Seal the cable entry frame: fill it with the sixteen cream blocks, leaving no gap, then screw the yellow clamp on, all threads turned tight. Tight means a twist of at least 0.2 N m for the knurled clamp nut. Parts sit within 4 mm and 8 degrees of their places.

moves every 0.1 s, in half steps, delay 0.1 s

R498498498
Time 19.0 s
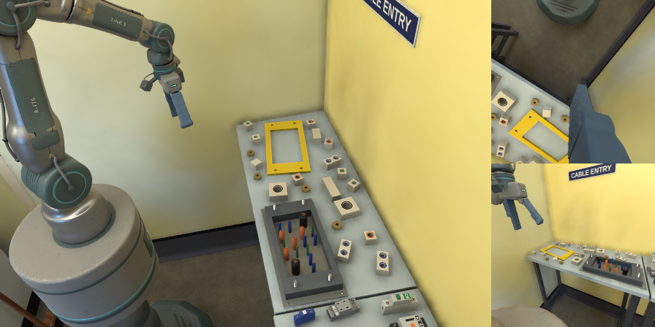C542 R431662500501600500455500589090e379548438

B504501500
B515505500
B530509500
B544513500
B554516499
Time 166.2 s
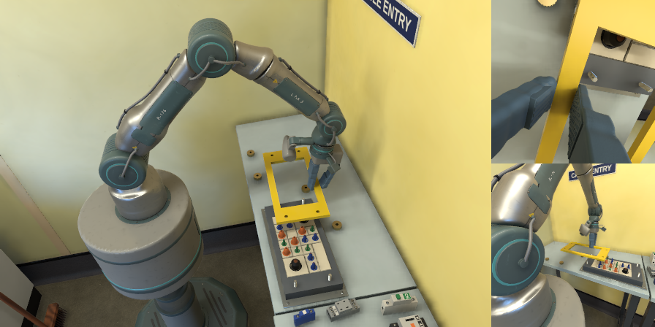C542 R531717461483599498402483490020e470591458

R498494407
R498494407500498502500
R498494407498498502500
R498494407498498502500
R498498407500498502500
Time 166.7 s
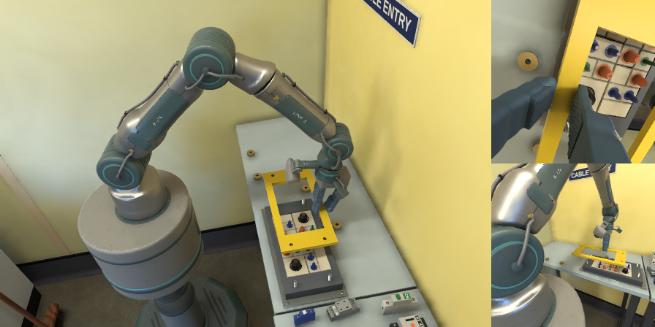C542 R532717437484599498402483487020e471592446

R497504410500498502500
R497514426
R497520446
R497514474
R497502492
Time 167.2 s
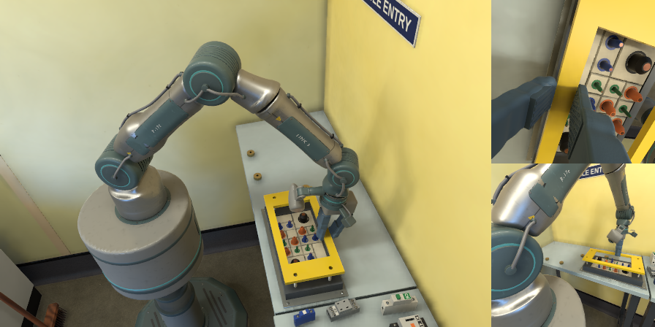C542 R532722419484599498402483486020e473596437

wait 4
R496494502
hold
hold
R496492502
hold
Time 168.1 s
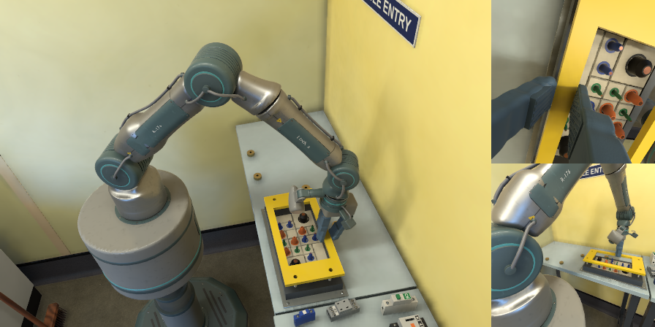C542 R532722420484599497402483487020e473596437

R496494502501500504500
R496498501
R496504501
R496508501
R496506501
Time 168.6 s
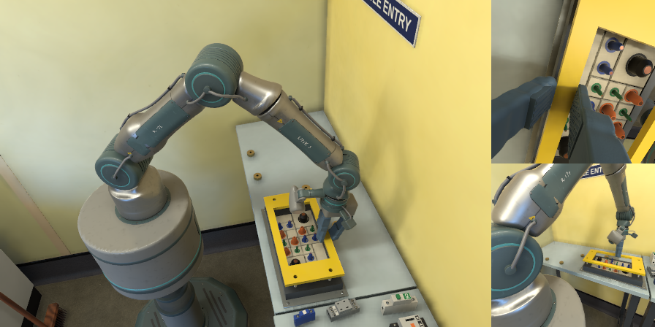C542 R532723420483598497402483486020e474597437

R498504500
R498504502
R496506502
R496506502
R496508501
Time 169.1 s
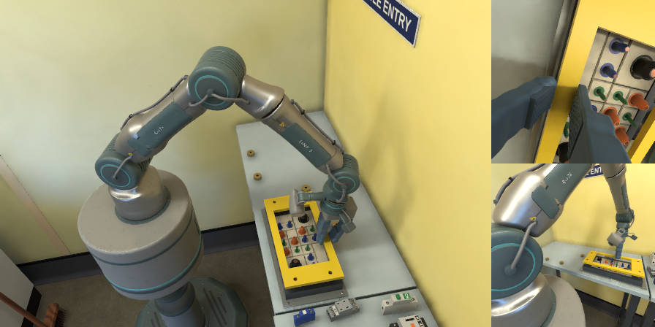C542 R532726420483598497402483486020e475598437

R496510501
R496512501
R498512502
R498508502
R496502501
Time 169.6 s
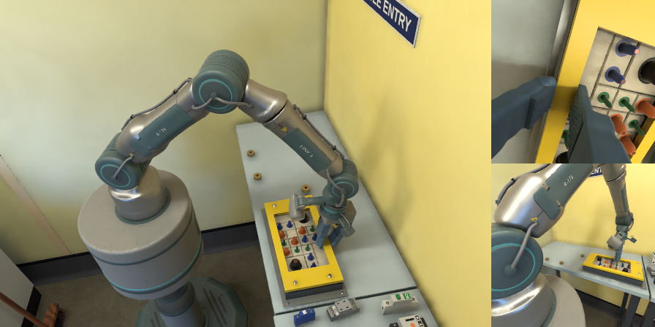C542 R532730420483598497402483486020e477601436

hold
hold
hold
R498496502500500498510
R498496502500500498507
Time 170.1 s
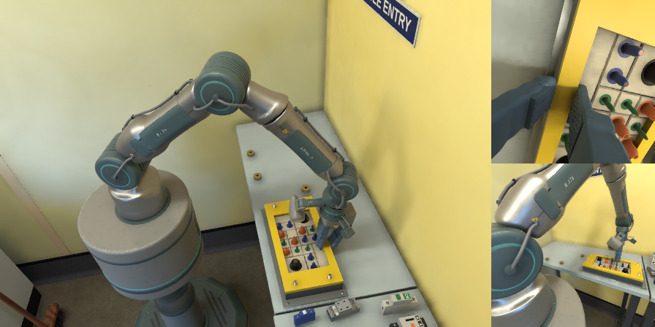C542 R532731420483599497402483487020e477600436

hold
hold
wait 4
R496496501
R494490499
R494470499
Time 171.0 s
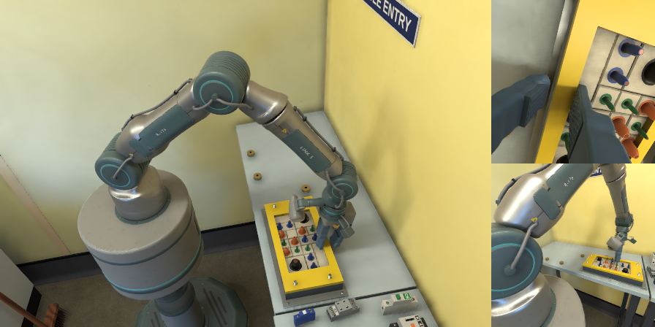C542 R532731420483599497402483486027e476600436

R496454502500498500500
R503452510500490498500
R510464517499478496513
R522478529501456494500
R531488540505436491500
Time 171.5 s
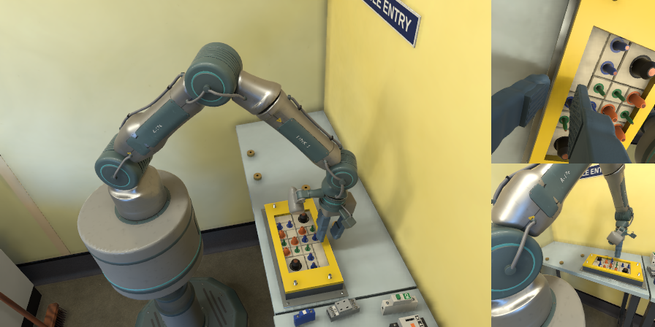C542 R533722422486599496404485476035e472595440

R539498552507420489500
R539504554508414487500
R535516550510416487500
R530526543511424491500
R520534530509444493500
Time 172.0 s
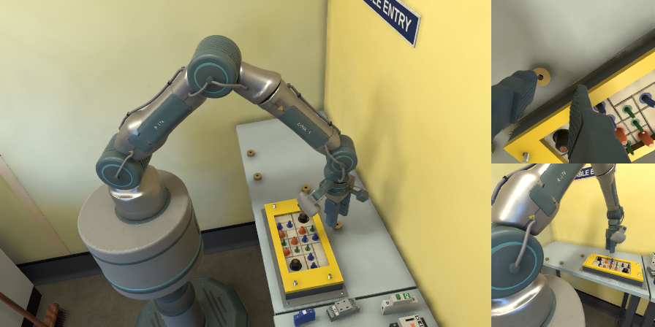C542 R543724434498600497442496419040e474596445

R513532521505464495500
R503520510
hold
R498496502500500500500
hold
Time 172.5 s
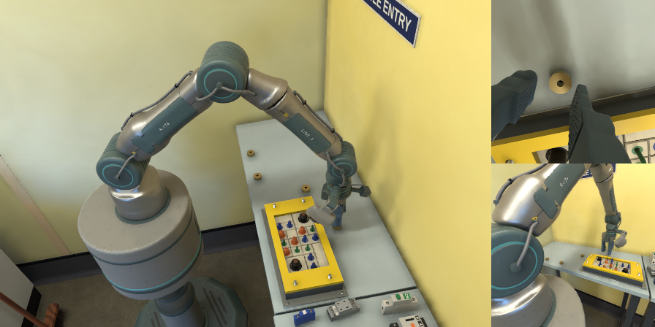C542 R545729438501600500462500408040e477599445

hold
R498514500
R498530500
R496538501
R498532500
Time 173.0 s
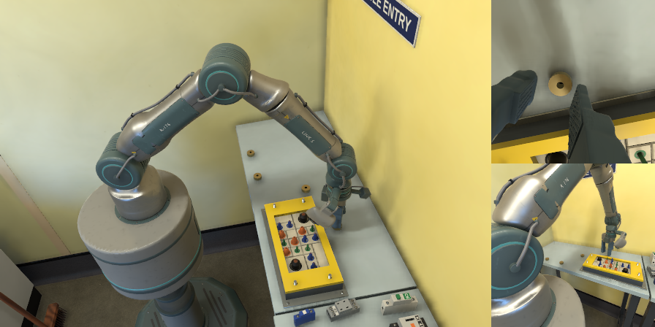C542 R545733438500600500462500408040e478601445

R496524501
R498518500
R499510504
R501506506
R499502506
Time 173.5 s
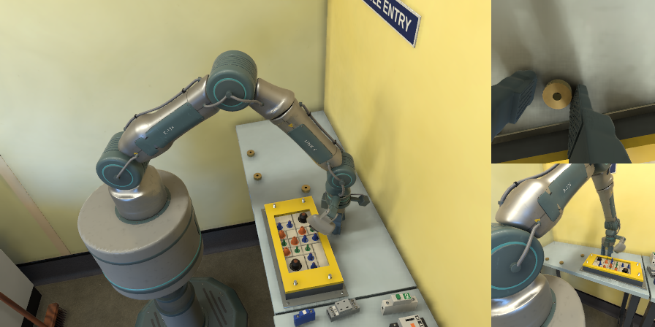C542 R546739438500600500462500408040e482605445

hold
hold
R498496500500500498460
hold
hold
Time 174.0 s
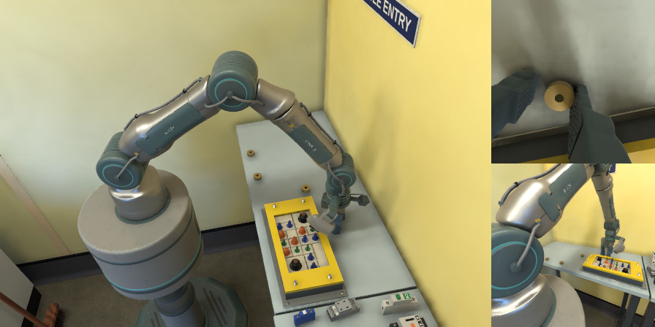C542 R546740439501600500462500408031e482605445

hold
R496494501
R496474501
R496448502500498500500
R491418507500492500500
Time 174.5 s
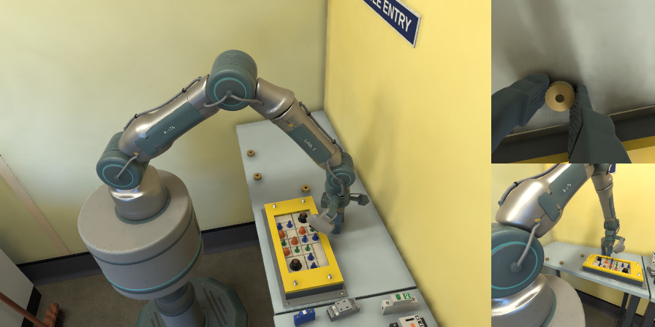C542 R546737439501600500462500408028e479602446

R480408517500486500500
R456422538500482500500
R433450557500480502500
R418480569500480502500
R420496567500482502500
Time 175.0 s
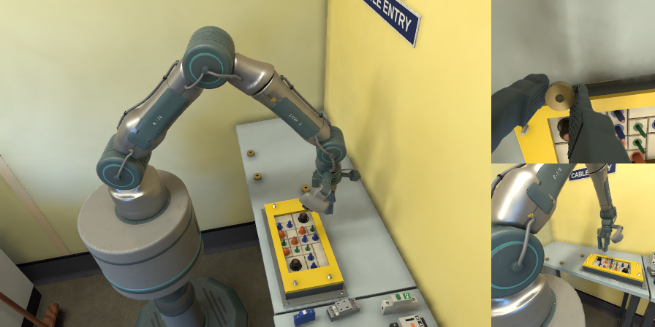C542 R536720447501600499475500403028e466588452

R432510555502488502500
R449514541502492500500
R471512522
R489502509
hold
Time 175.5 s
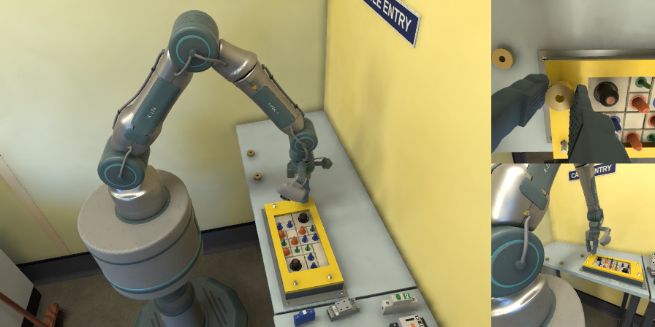C542 R523723458501600500483500401028e463585456

hold
R496502501
R496504501
R498508500
R498506500
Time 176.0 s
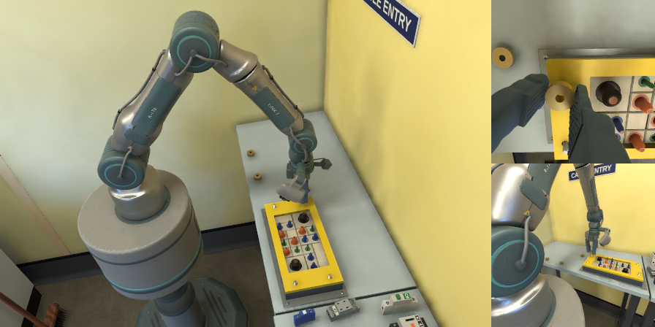C542 R523724458501600500483500401028e463585456

R498508500
R496508502
R498508502
R498506500
R498504502
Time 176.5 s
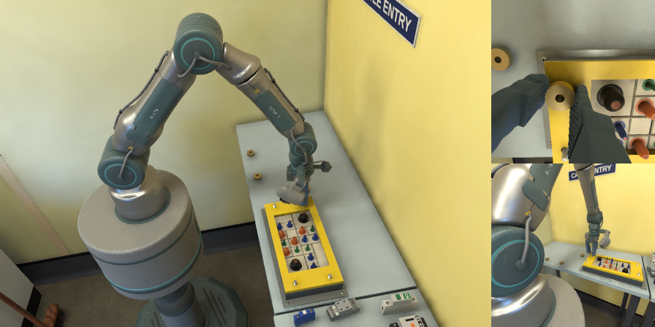C542 R523727458501600500483500401028e465587456

hold
hold
R494500503500524500500
R493500505500554500500
R489500507500588500500
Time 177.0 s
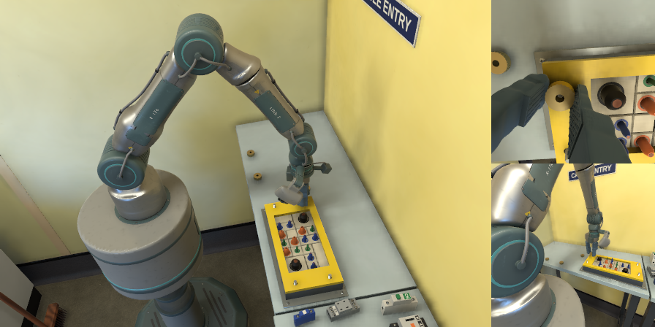C542 R522727458501600500467500406028e465587456

R487500510500610500500
R490500513502624500500
R492500515502626500500
R494500515502626500500
R498500516502626500500
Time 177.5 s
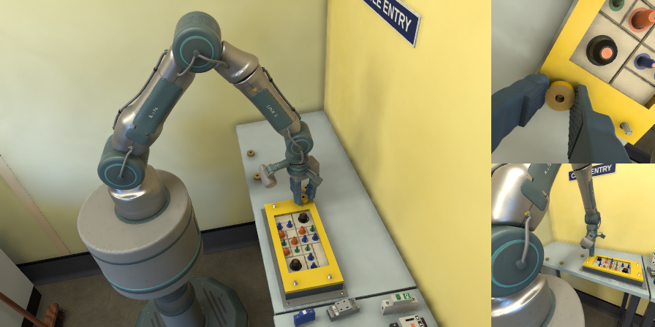C542 R520727461501600500402501481028e464586458

R500500514502626500500
R504500514502626500500
R505500511500628500500
R507500509500628500500
R509500507502626500500
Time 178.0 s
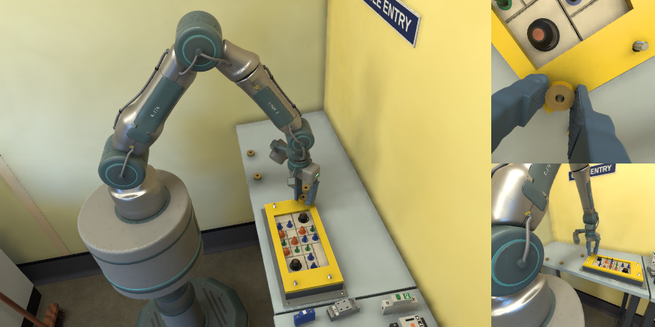C542 R522727464500600500440500580028e465587459

R510500503500626498500
R510500501500628498500
R510500497500628500500
R509500495500628500500
R507500491500626498500
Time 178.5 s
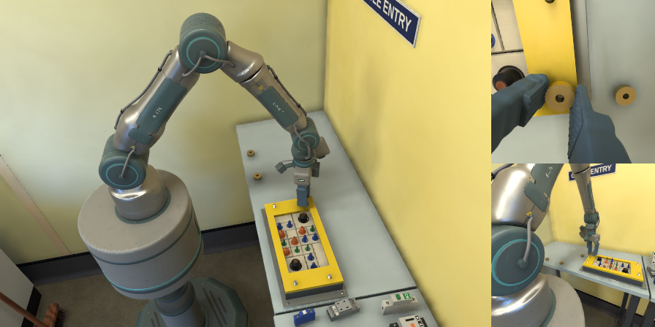C542 R526727464500600500546500589028e467588459

R505500489500626500500
R502500488500626500500
R498500486500628500500
R496500486498628500500
R492500487498626500500
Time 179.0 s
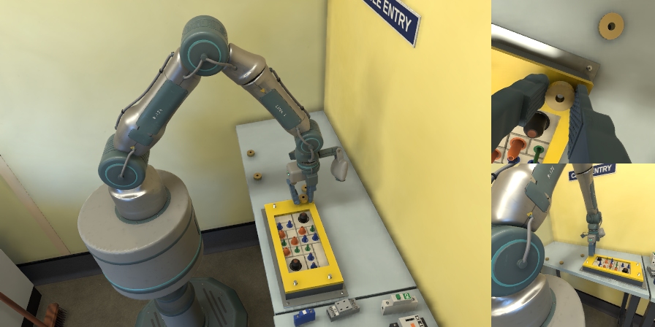C542 R527727461501600500600499498028e467589458

R491500489500626500500
R487500490500626500500
R485500492500624502500
R485500496500602502500
R488500500500576502500
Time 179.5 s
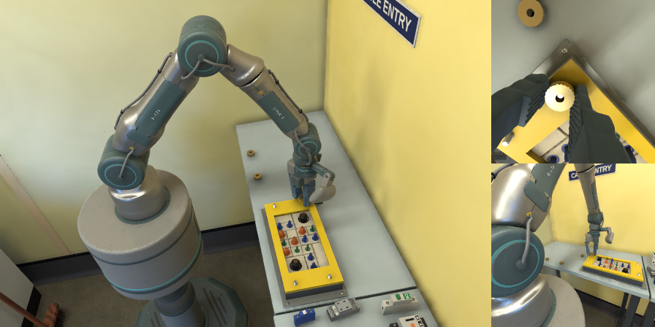C542 R525727458501600500548500412028e466588456

R492500501500542502500
hold
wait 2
R496500502500500500510
hold
hold
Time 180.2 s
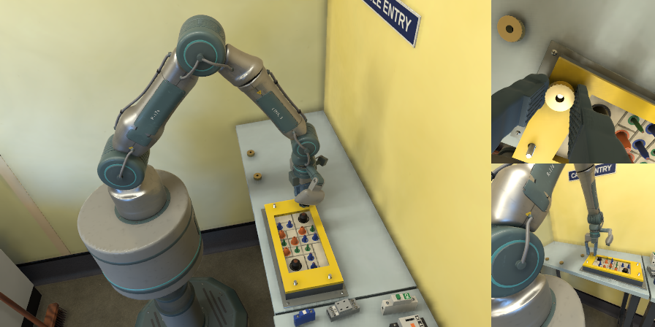C542 R525727458501600500531500405028e466588456

hold
hold
hold
R498500502500492500500
R504498498500476500500
R508498499500448500500
